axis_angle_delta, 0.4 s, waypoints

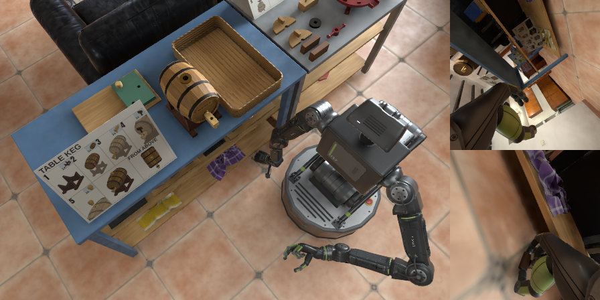R 127 -423 -2, -25 -10 -96, 46 -89 -2, 22, tips 17 21 106, 17 72 107, 6 45 65, -10 41 58, -21 41 52. L 496 148 486, 100 -1 -1, 1 100 0, 50, tips 15 -14 125, 23 -79 125, 6 -79 125, -10 -40 66, -22 -39 60. Base. Camera 761 127 2035, -23 -34 -91, -77 63 -4

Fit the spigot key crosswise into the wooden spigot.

right position: 0.0 0.1 1.3; rotation: 0.61 0.66 0.43 0.1; gripper: 0.7; thumb: -0.1 0.2 0.0; index: 0.1 -0.5 -0.1; middle: 0.0 0.0 0.0; ring: 0.0 0.0 0.0; little: 0.0 0.0 0.0
left position: 0.0 0.0 0.0; rotation: -0.37 0.92 -0.09 0.1
